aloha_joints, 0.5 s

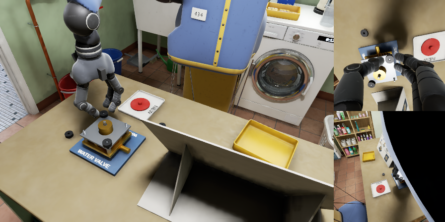R joints 127 37 -122 118 -69 21 9, 677 -196 107, 0 0 -100, -92 39 0, 26, tips 0 -25 177, 15 23 178, -15 23 178. Torso joints 580. Camera 1090 160 552, -71 -25 -66, -36 93 3
[2.208, 0.651, -2.130, 2.052, -1.212, 0.371, 0.159, 0.17, 0.000, -0.025, 0.177, 0.015, 0.023, 0.178, -0.015, 0.023, 0.178, 0.580]

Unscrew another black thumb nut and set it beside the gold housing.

[2.164, 0.670, -2.067, 2.052, -1.268, 0.353, 1.123, 0.17, 0.000, -0.025, 0.177, 0.015, 0.022, 0.178, -0.015, 0.024, 0.178, 0.581]
